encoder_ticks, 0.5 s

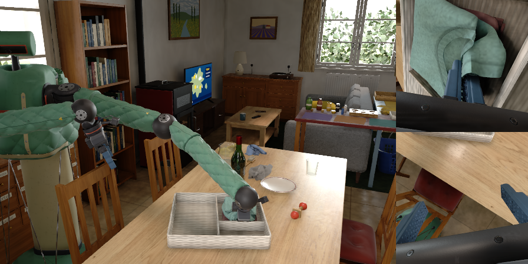R joints 88 -18 -81 74 90 -77 -14, 580 544 344, -10 36 -93, 96 27 0, 108. L joints 71 68 -102 34 84 -100 51, 508 1060 53, -68 5 -73, 73 -7 -68, 4. Torso joints 704. Base. Camera 1749 801 811, -95 6 -30, 6 100 0
3049,1839,1129,2894,3074,1172,1889,108,2853,2820,884,2435,3007,907,2627,4,704,0,0,2048

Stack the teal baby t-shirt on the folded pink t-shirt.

3049,1839,1129,2894,3074,1172,1890,108,2845,2807,881,2416,3004,905,2622,2,704,0,0,2048
